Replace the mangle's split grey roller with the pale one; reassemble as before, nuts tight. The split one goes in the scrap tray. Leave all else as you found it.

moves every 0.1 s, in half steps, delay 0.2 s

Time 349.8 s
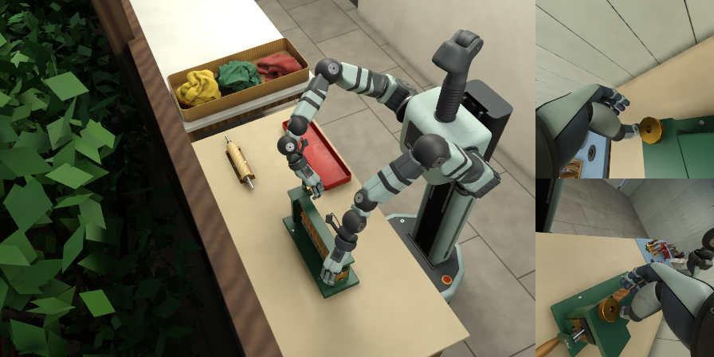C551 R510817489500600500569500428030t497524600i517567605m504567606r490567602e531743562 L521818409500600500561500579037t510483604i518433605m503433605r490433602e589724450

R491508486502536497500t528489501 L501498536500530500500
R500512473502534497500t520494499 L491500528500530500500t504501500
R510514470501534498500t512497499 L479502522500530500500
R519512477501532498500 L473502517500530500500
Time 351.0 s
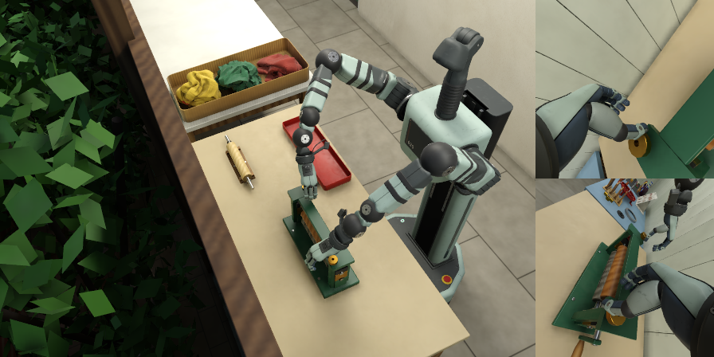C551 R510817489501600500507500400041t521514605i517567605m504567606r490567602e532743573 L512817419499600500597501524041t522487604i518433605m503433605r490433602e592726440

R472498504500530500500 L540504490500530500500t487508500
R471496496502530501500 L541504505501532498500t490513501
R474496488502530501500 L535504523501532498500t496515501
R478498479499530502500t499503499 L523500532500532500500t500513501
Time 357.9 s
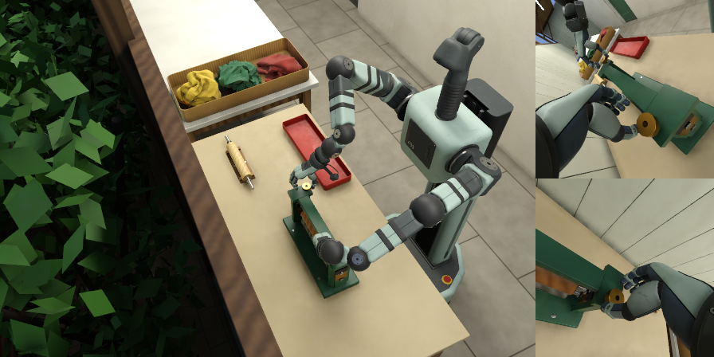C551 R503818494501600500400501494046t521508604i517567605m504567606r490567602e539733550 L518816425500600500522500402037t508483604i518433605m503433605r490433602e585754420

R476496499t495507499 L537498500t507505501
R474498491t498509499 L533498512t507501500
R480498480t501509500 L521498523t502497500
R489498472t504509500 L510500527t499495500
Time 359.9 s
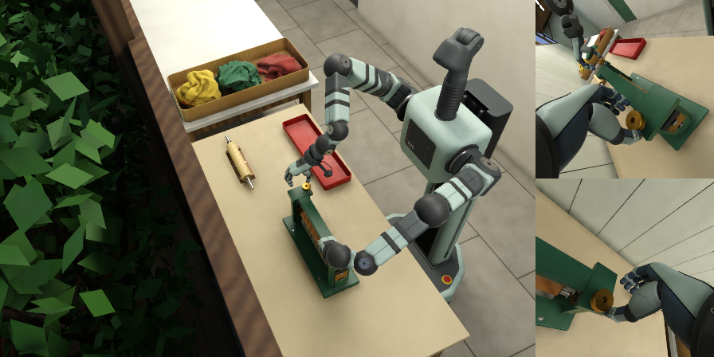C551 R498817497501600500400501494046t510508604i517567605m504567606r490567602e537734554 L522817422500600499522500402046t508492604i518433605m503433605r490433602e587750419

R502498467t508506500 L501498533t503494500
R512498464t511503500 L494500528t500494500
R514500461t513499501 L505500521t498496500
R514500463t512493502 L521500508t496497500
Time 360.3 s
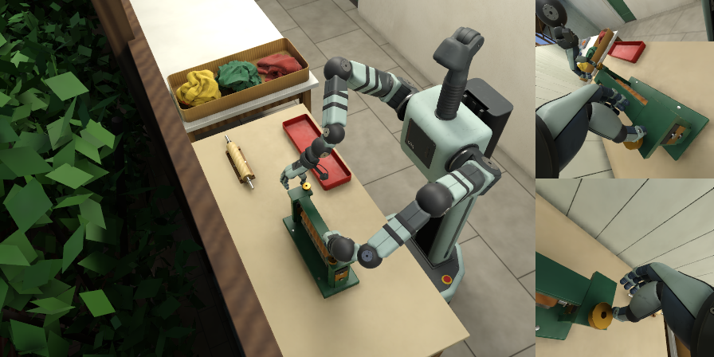C551 R495817495500600501400500494040t504514604i517567605m504567606r490567602e537735550 L525816426500600499522499402045t517491604i518433605m503433605r490433602e587745422

R527500477t508491501 L527498487t496499500
R541498495t499495500 L520498470t497501500
R547500514t495497500 L502498460t498502500
R540500527t494499500 L487498461
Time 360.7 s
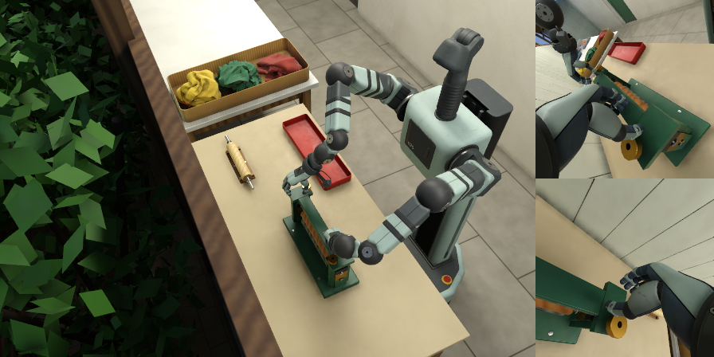C551 R498817487501600500400501494039t518515604i517567605m504567606r490567602e539736544 L527817428500600500522500402040t515486604i518433605m503433605r490433602e588742424

R524500535 L477500471
R512500534 L474500481
R507498525 L483498493
hold
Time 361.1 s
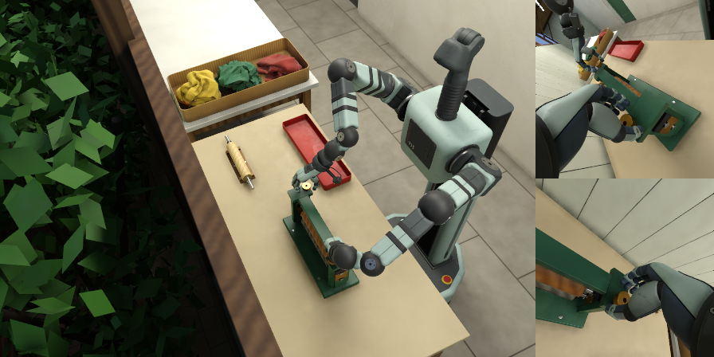C551 R506817490500600500400500494042t514512604i517567605m504567606r490567602e540733547 L526816421500600500522500402041t513487604i518433605m503433605r490433602e589749418

hold
hold
R502500501
L502500504
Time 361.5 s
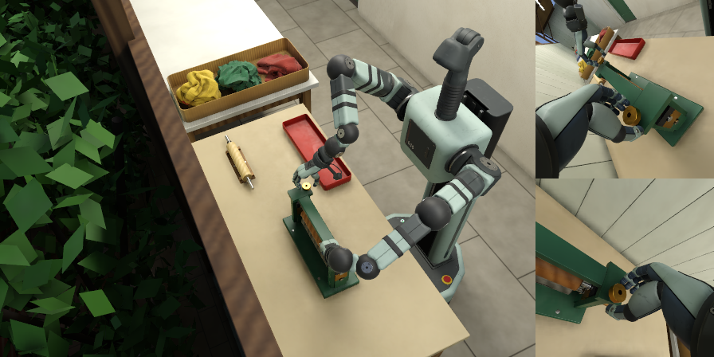C551 R506817494501600500400501494042t513512604i517567605m504567606r490567602e540732549 L523816419500600500522500402041t513487604i518433605m503433605r490433602e588753417

L504500505
hold
hold
hold
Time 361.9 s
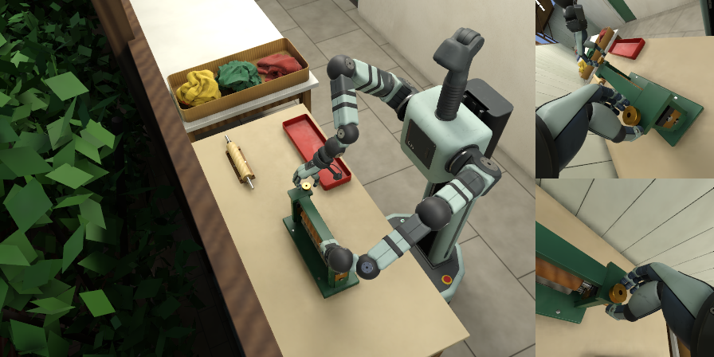C551 R506817494501600500400501494042t513512604i517567605m504567606r490567602e540732549 L523817419500600500522500402041t513487604i518433605m503433605r490433602e588753417

R484498515e489510515 L509500519
R468498526e484514528 L515498533
R461498526 L514496538
R465496514 L512496534
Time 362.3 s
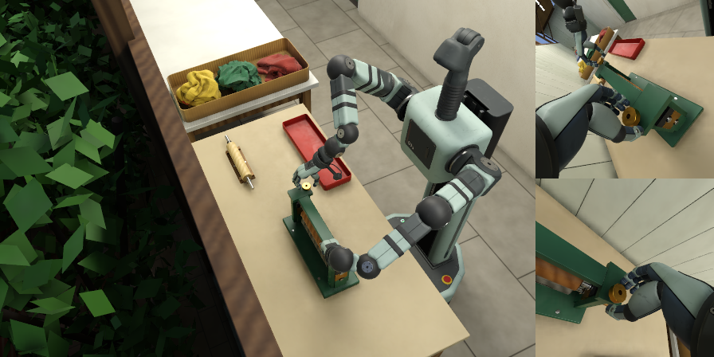C551 R505817494501600500400501494042t513512604i517567605m504567606r490567602e539733551 L523817420500600500522500402041t513487604i518433605m503433605r490433602e588751418

R470496497 L505498531
R475498484t501503500 L495500526t499496500
R484500471t503505500 L485500524t498495500
R496500465 L479500519t497494500
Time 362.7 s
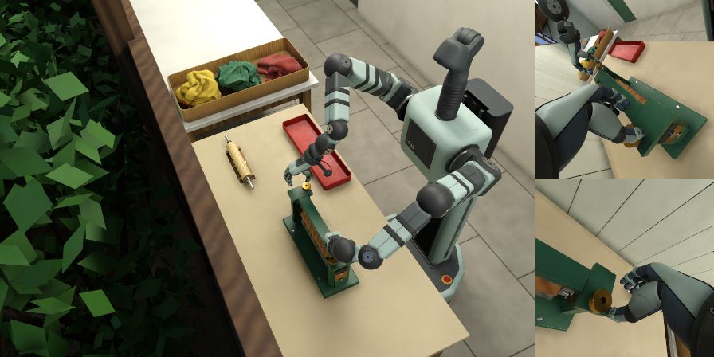C551 R498817497501600500400501494046t510509604i517567605m504567606r490567602e537735554 L526816426500600499522499402045t514492605i518433605m503433605r490433602e588745422

R513500465t510504501 L476500509
R526500467t514501501 L472500501t493496499
R538500476t517497502 L476500499t495499499
R546498491t516489502 L480500500t498501500
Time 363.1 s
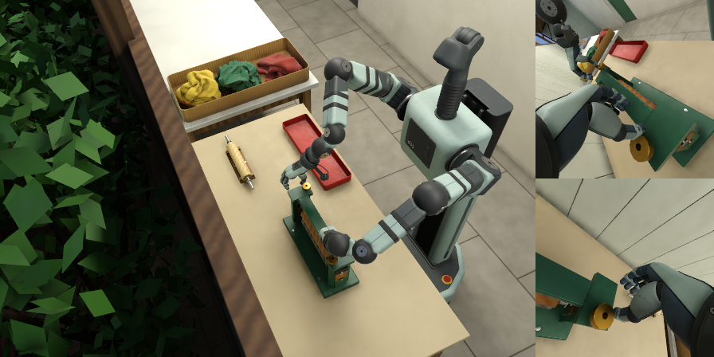C551 R496817494501600501400501494039t502515603i517567605m504567606r490567602e537736549 L523816430500600499522499402041t517487605i518433605m503433605r490433602e585746424

R543500512t511483503 L483496483t501503500
R530500530t503480502 L487494463
R510500537t499485501 L506498452
R491500533t493496500 L524500453
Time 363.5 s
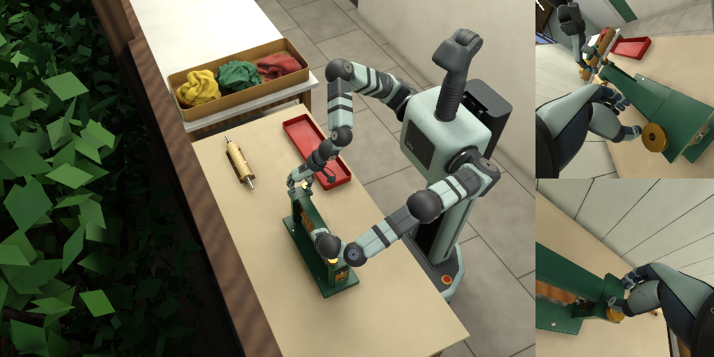C551 R502817491501600500400501494035t522519604i517567605m504567606r490567602e539734548 L516817428500600500522500402040t511486604i518433605m503433605r490433602e583753422

R478500523t492503500 L539500471
R475500514t493505500 L544498488
R474498501t495507500 L530498500
R474498491t497508500 L513498502
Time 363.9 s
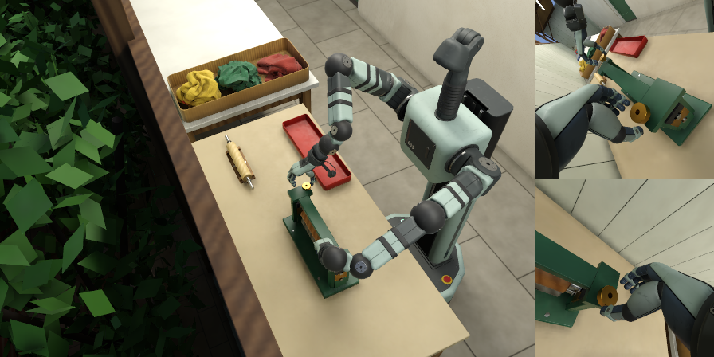C551 R501817497501600500400501494048t516506605i517567605m504567606r490567602e538734553 L519816419500600500522500402042t512488604i518433605m503433605r490433602e586757417

R480498480t500509499
R489500472t503509500
R502498467t506507500
R516498467t508504500
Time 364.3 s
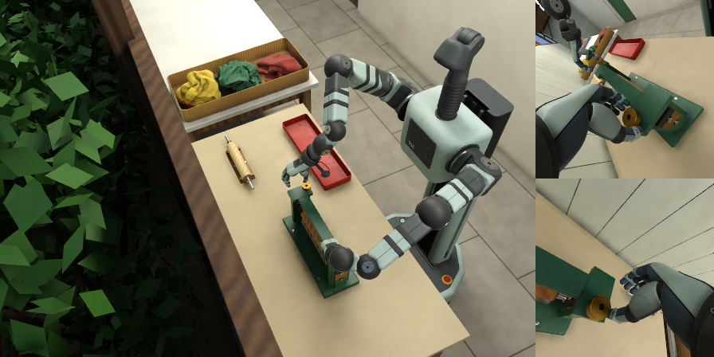C551 R497817497501600500400501494046t508509604i517567605m504567606r490567602e537735552 L523816419500600499522500402042t512488604i518433605m503433605r490433602e587753417

R529498474t509499501
R536500484t509494501e500504483
R538500498t506488502
R536502512t503484502
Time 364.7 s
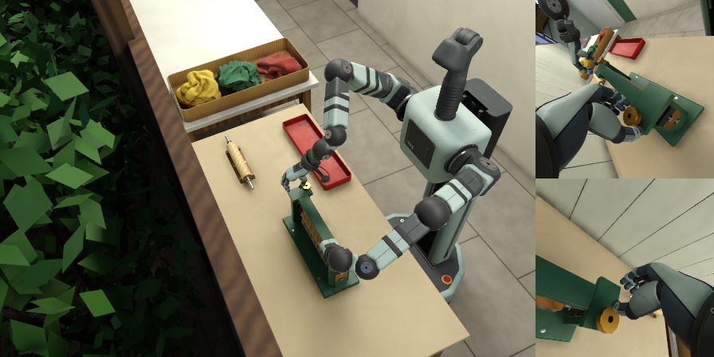C551 R497816491500600500400500494030t511524602i517567605m504567606r490567602e538735548 L522816419500600500522500402042t512488604i518433605m503433605r490433602e587753417

R537500524t498484502
R536500529t496487501
R523500519t495495500
R508500509t496502500
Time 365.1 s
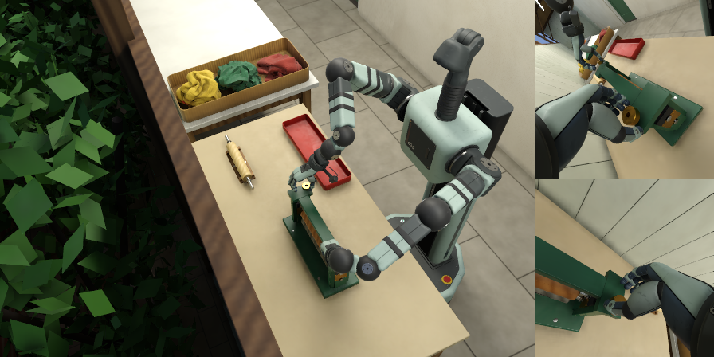C551 R504817491501600500400501494041t519513605i517567605m504567606r490567602e539734548 L523816418500600500522500402042t512488604i518433605m503433605r490433602e588753417

Rt497504500
hold
hold
hold
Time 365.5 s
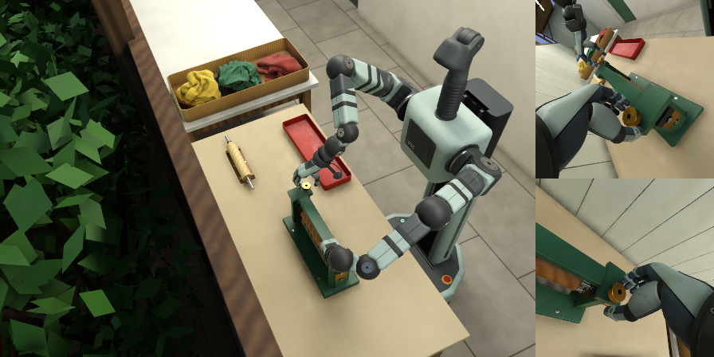C551 R506817494501600500400501494044t513510605i517567605m504567606r490567602e539733550 L523816419500600500522500402042t512488604i518433605m503433605r490433602e587753417

hold
R503498502 L505496504
hold
hold
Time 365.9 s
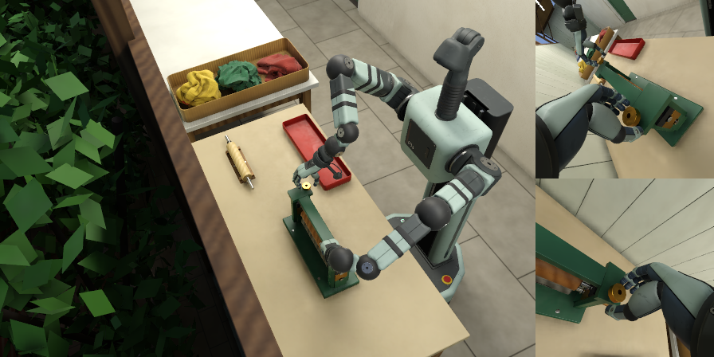C551 R506817494501600500400501494043t513511605i517567605m504567606r490567602e539733550 L523816419500600500522500402042t512488604i518433605m503433605r490433602e587753417

R502498504
hold
L502500504
L500500503
Rt500504500i500497500m500496500r500496500 Lt501496500i500503500m500503500r500504500
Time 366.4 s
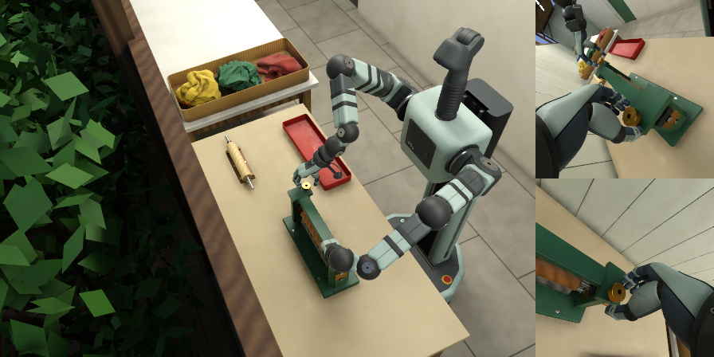C551 R507816494501600500400501494043t513511605i517567605m504567606r490567602e539733550 L523816419500600500522500402042t512488604i518433605m503433605r490433602e588752417

Rt500505500i500495500m500495500r500495500 L502498504t501495500i500505500m500505500r500505500
R502498501t500505500m500495500r500495500 Li500505500r500505500
R502500501t500505500i500495500m500494500r500494500 L502498504t500496500i500505500m500505500r500505500
Rt500505500i500495500m500495500r500494500 Lt500497500i500505500m500505500r500505500
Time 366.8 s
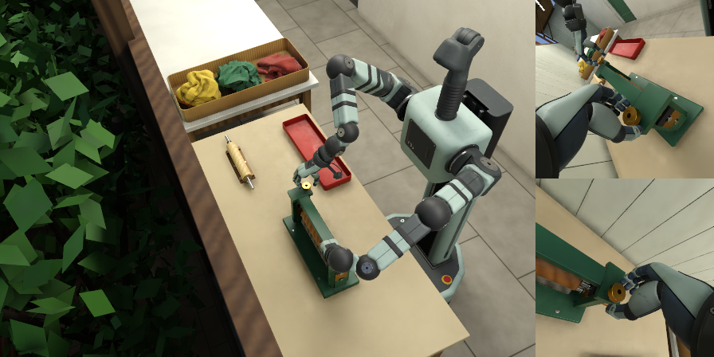C551 R506816494501600500400501494038t513514605i517565605m504564606r490564602e539733550 L523816419500600500522500402037t513485604i518436605m504436605r490436602e587753417

Rt500505500i500501500m500494500r500494500 L503500502t500497500i500505500m500505500r500505500
Rt500505500i500501500m500500499r500494500 Lt500497500i500502500m500505500r500505500
Rt500505500r500494500 Lt500501500i500499500m500505500r500505500
R503500502500498500500t500505500r500494500 L503500502500498500500t500494499i500504499m500501499
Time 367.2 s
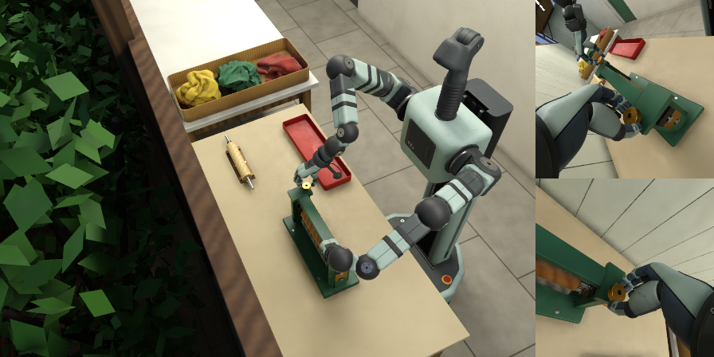C551 R506816494501600500400501494028t513520605i517562605m504559606r490557602e539733550 L523816419500600500522500402028t513482604i518441605m504442605r490442602e587753417

R502500501500494500500t500503499i500498500m500498500r500502500 L503500502500494500500t501486497i500509498m500502499
R500498503500490500500t500507497i500494499m500495499 L503498502500490500500t501483496i499510498m500503498
R500496503500486500500t501512496i500491499m500494499 L503498502500484500500m500505498
R500496503500482500500t501514496 L502496504500482500500t501485496i499511497m500506498r500501500
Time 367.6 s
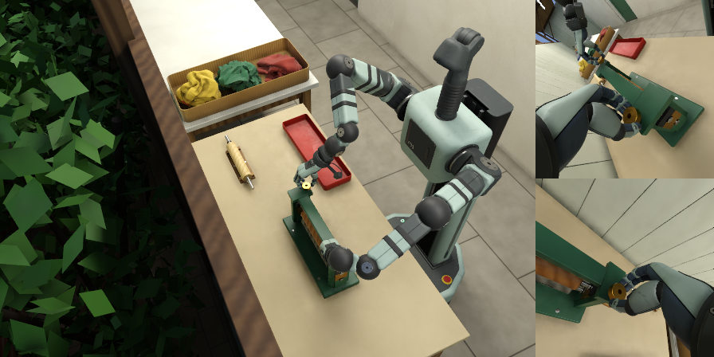C551 R507817494501600500400501493026t513523605i517563605m504560605r490551603e539733551 L523816419500600500523500403026t513481604i518441605m503443605r490447602e588752417

R503494502500480500500i500492498m500495498 L502494504500480500500
R503494502498462499500t500516495i500491498m500495498r500499500 L504492505500464500500t501485496r500501500
R502494501498428499500t500517494i500489497m500494498 L504494505500434500500t501484495
R502494504498402499500t501518494e475540615 L505494504499410502500t502483495i500512497m501506498
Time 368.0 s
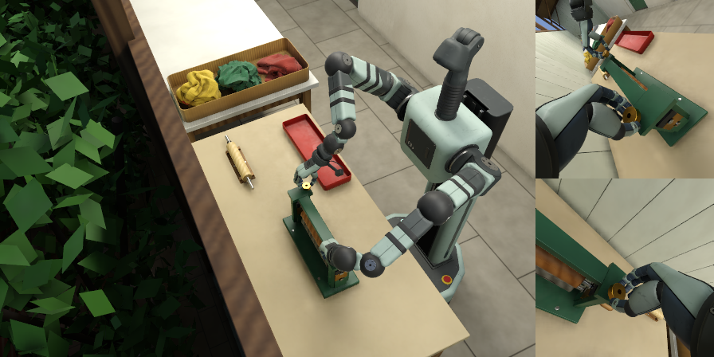C551 R506817494501600501402501482023t514524604i518561606m503558605r490555603e538733555 L523816419500600500533500406024t513479604i517442605m503443605r490447602e589748419

R502494504497392500500m501493498 L506496502499402502500t502482495m501507498
R503494502497390500500 L504496501499400502500
R502498501500392500500 L504498501500402500500i499512497
R503500500500390500500 L504498501500402500500
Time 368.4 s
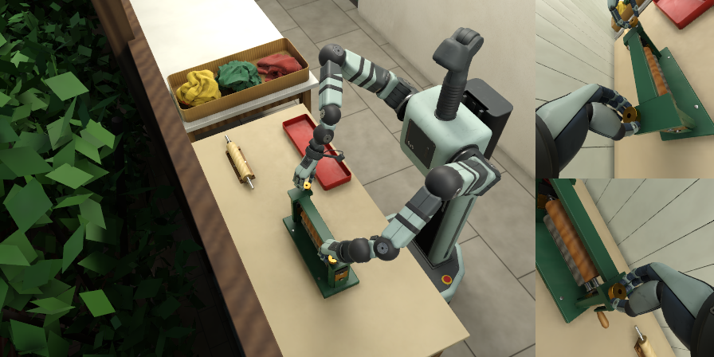C551 R506816495501600500431501428022t513525604i518562605m503558605r490554602e534739575 L523815419500600500580500440024t513479604i518442605m503443605r490448602e594731428

R502498501500390500500 L505500504502402501500
R503498500500390500500 L505500504500402500500
R503498500500392500500 L505500504500402500500
R503498500498392499500 L505500504500400500500
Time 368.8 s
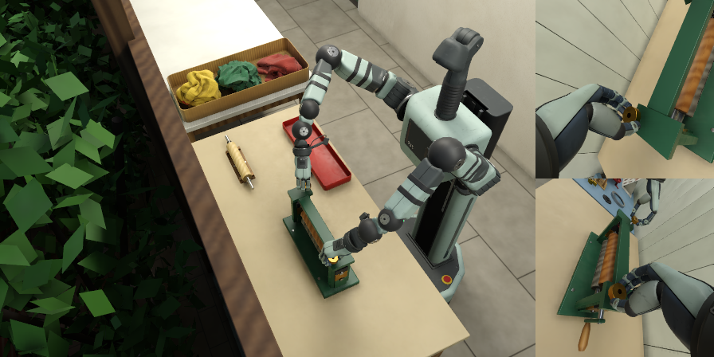C551 R505816495501600500502500400022t513525604i518561605m503559605r490554602e532744579 L523815419500600500600500507024t513479604i518441606m504442605r490448602e596721443

R506496499498394499500 L504500505502402501500e466518567
R506496499500416500500 L502500507502424501500e471520536
R507496500500456500500 L504500505500460500500
L504500505501488498500t500486496i499512497m500507498
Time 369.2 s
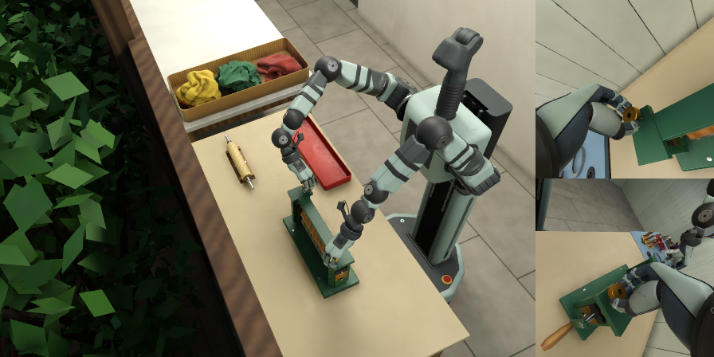C551 R505816494501600500571499430022t512525604i518561605m503558605r490554602e531744561 L523815419499600499571501570024t514478604i518441606m504442605r490448602e591720460

Lt500489497i499510497m500506498
Lt500487497i499511497m500507498
R506490502 L504490505t500484495i499513496m500508497
R506474502 L504474505t500483495i499514496
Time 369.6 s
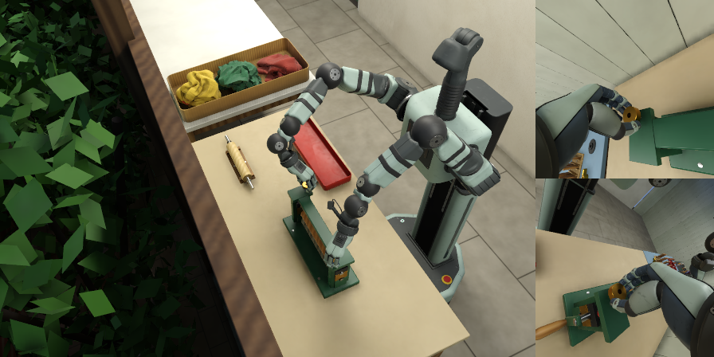C551 R505816494501600499584499445022t512525604i518561605m503558605r490554602e531744555 L523815420499600499558501582024t514479604i518441606m503442606r490448602e590721462

R494468508501508498500t503517495 L510470493500504500500
R470476517500520500500 L523482472500512500500t500488497i500509498m501505498
R447496525500532500500 L532508454501518498500t500487497i500510498
R433516527502538501500 L534536443501520498500t500485496i500511498m501506498
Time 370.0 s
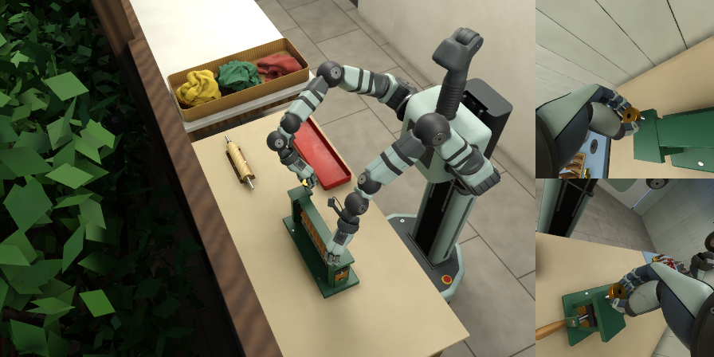C551 R504812495501600500583499444022t513525604i518561605m503558605r490554602e532742556 L524811419500600499559501581024t513479604i517442605m503443605r490448602e592720462

R430530531502540501500 L535558446500522500500t500482495i500512497
R435536531500538500500 L533566452500522500500
R444542529500538500500 L530568460500522500500t501481495m500507498
R455552524500538500500 L528572466502522501500
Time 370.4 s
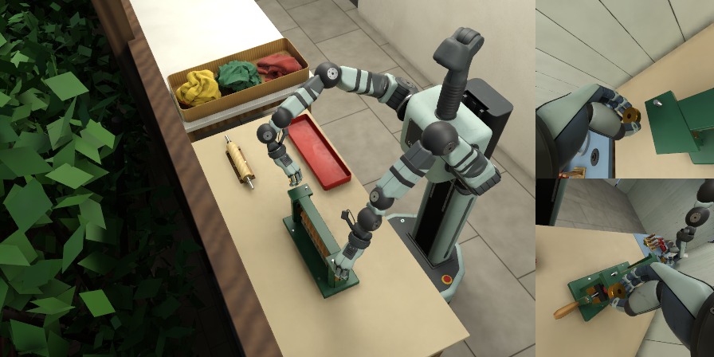C551 R493813500501600500569500427022t514525604i518561605m503558605r490554602e529747559 L530816410500600500568500574024t513480604i518442606m504443605r490448602e594720452

R467564518500540500500 L526576467500522503500
R476572512500540500500 L524576468499520502500
R483578510502538501500 L521574468500520500500
R487580508500538503500e489554519 L523574469500522500500
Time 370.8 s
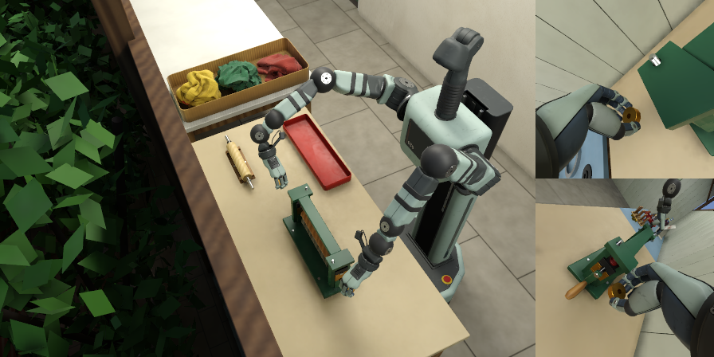C551 R481825505501600500543499409022t514525604i518561605m503558605r490554602e526755564 L536833401500600500580500560024t512479604i519443605m503442605r490448602e591727438

R488580509499538502500 L523572469500520500500t503482494
R488578509500538500500 L520568473500518500500
R488574509500536500500 L517560477500514500500
R491572506499532502500 L515552483499512502500
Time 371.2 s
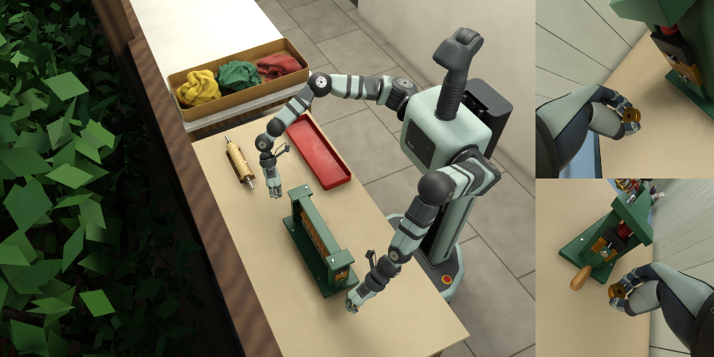C551 R477843507501600500516500401022t514525604i518561605m503558605r490554602e524765570 L540849394500600500588500547024t512479604i519443605m503442605r490448602e589739425

R494566505499524502500 L510544490499508502500
R495558504500516500500 L506536495500504500500
R498544503500510500500 L504526498500502500500
R502530501 L502516501
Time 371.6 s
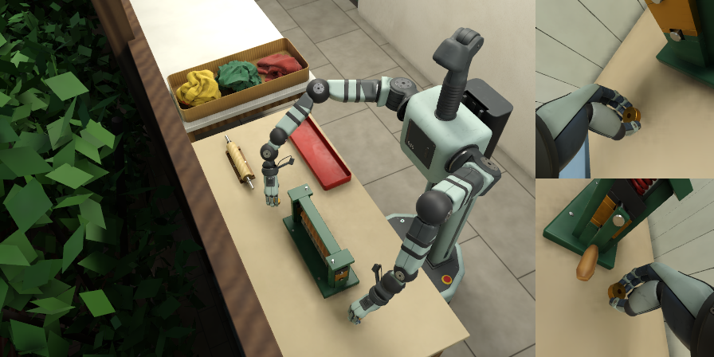C551 R475858508501600500493500400022t514525604i518561605m503558605r490554602e523775572 L543861390500600500592500539023t513479604i519443605m503443605r490448602e588749418

R503514500 L502508501
hold
R502498501
Rt500517494i498488497
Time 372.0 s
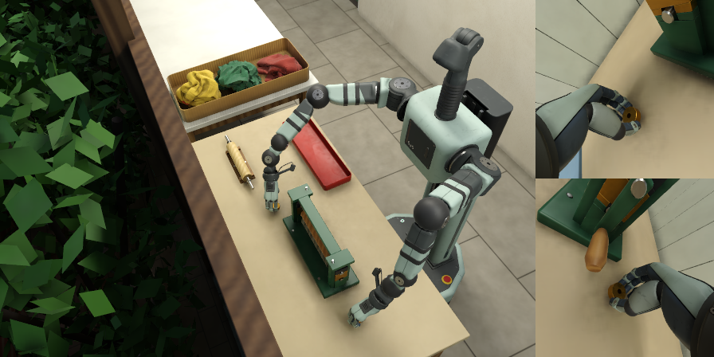C551 R474866509501600500488500401022t514525604i518561605m503558605r490554602e523780570 L543865390500600500592500538023t513479604i519443605m503443605r490448602e587753417

hold
hold
hold
hold
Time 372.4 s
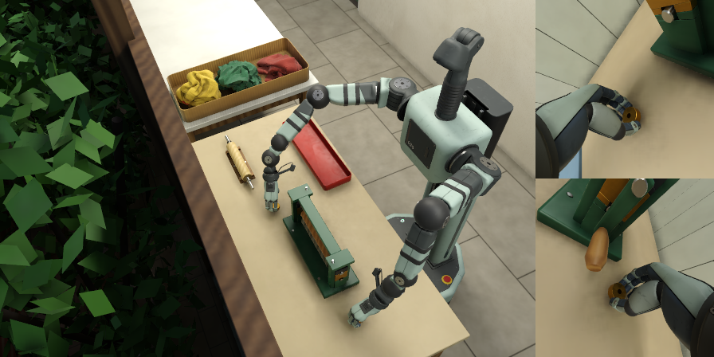C551 R474866509501600500488500401022t514525604i517561605m503558605r490554602e523780570 L543865390500600500592500538023t513479604i519443605m503443605r490448602e587754417

hold
Rt500509498i500494499m500497499 Lt500491498i499506499m500504499
R503496500t500500501i500499500m500499500 L502498501t499500500i500501500m500501500
Rt500499500i500501500m500501500r500501500 L502496501t500501500i500499500m500499500r500499500
R502496501 L502496501
R502494501t500500499i500501500m500502500r500502500 L502494501t501500500i500499500m500498500r500498500
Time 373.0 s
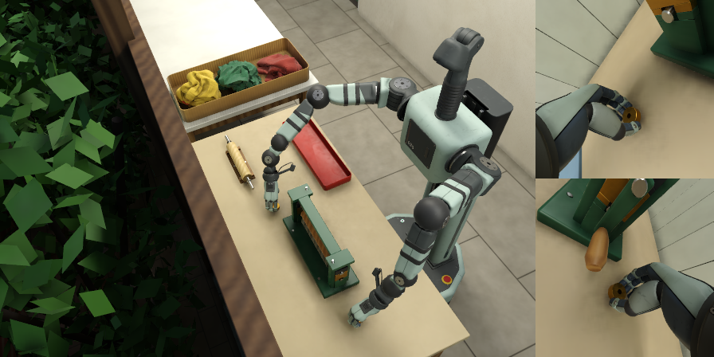C551 R474865509501600500488500401024t514523605i517562605m503558605r490554602e523780570 L543865390500600500592500538025t513480604i519442606m503443606r490448602e587753417

Rt500502500i500499500m500499500r500500499 L502492501t500499500m500499500r500499500
R503490502t500498500i500502500m500502500r500503500 L502486501t500503500i500496500m500497500r500496500
R504480501500502500500t500492500i500506500m500506500r500508500 L500476503t500506500i500493500m500493500r500490500
R509456494500510500500t499486499i500511500m500510500r500513500 L497452510t499509500i499491500m500491500r500488500
